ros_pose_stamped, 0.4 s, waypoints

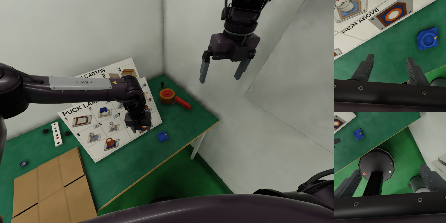R 445 -236 438, 0 0 -100, 0 -100 0, 110. L 486 60 116, -1 1 -100, -13 -99 -1, 60. Base. Camera 131 -13 690, 62 -10 -78, -16 -99 0
right_pose: {position: {x: 0.4454, y: -0.2357, z: 0.4375}, orientation: {x: 1.000, y: 0.000, z: -0.001, w: 0.000}}
right_gripper: {position: 0.1100}
left_pose: {position: {x: 0.4856, y: 0.0603, z: 0.1159}, orientation: {x: -0.998, y: 0.066, z: 0.004, w: 0.003}}
left_gripper: {position: 0.0598}
base: {forward: 0.0000, left: 0.0000, turn_left: 0.000}

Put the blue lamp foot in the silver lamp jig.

right_pose: {position: {x: 0.4456, y: -0.2362, z: 0.4373}, orientation: {x: 1.000, y: 0.000, z: -0.001, w: 0.000}}
left_pose: {position: {x: 0.5023, y: -0.0166, z: 0.0711}, orientation: {x: -0.992, y: 0.125, z: 0.000, w: 0.000}}
base: {forward: 0.0002, left: -0.0001, turn_left: 0.000}
